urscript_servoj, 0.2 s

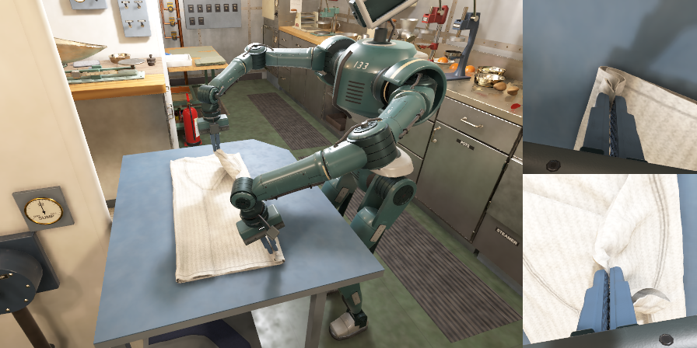R joints 92 30 -108 74 -81 77 -47, 541 -182 937, -6 0 -100, -100 1 6, 3. L joints 86 40 -115 66 -72 82 -68, 480 319 867, -34 -1 -94, 94 0 -34, 4. Torso joints 446. Base. Camera 689 920 1490, -24 -82 -52, -96 29 0
servoj([1.6064, 0.5185, -1.8863, 1.2940, -1.4148, 1.3355, -0.8216]) # right
rq_move(248) # right
servoj([1.4952, 0.6958, -2.0092, 1.1438, -1.2588, 1.4245, -1.1909]) # left
rq_move(246) # left
set_torso([0.446])
set_base([0.000, 0.000, 0.0000])

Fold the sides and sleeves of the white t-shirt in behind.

servoj([1.5871, 0.4682, -1.9051, 1.1872, -1.3853, 1.3264, -0.8820]) # right
rq_move(241) # right
servoj([1.4859, 0.6700, -2.0057, 1.0908, -1.2422, 1.4525, -1.2179]) # left
rq_move(241) # left
set_torso([0.442])
